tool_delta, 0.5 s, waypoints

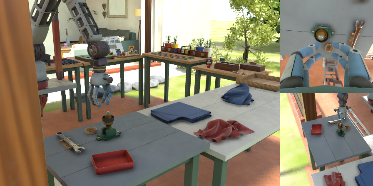R -184 413 1217, 0 100 0, -70 0 -72, 30, tips 18 -23 146, 18 23 146, -18 22 147, -18 -23 146. Camera 590, 0 29 96, 100 0 0

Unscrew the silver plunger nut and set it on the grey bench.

R513474514500500554501t500501500i500500500m500500500r500500500
